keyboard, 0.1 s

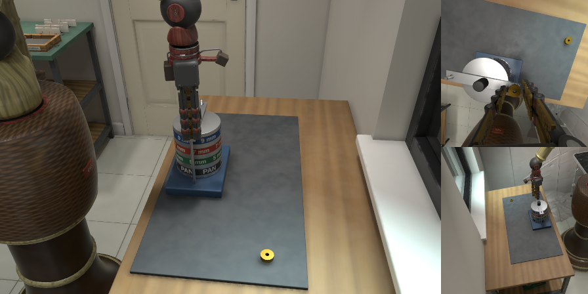R -83 494 807, 0 100 0, 11 0 -99, 40. Base. Camera 709, -1 57 82, 100 3 0

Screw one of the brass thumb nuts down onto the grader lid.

> a1 q12
